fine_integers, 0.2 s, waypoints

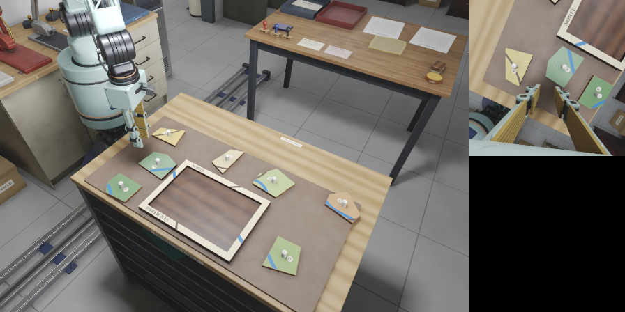R 590 -253 96, 0 0 -100, 37 -93 0, 39. Base. Camera 1345 -771 882, -39 58 -72, 82 57 1
58982,-25313,9597,-30859,-5863,-66,3949,0,0,0

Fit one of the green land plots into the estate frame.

62445,-25909,8346,-30850,-6112,50,3949,-11,12,1
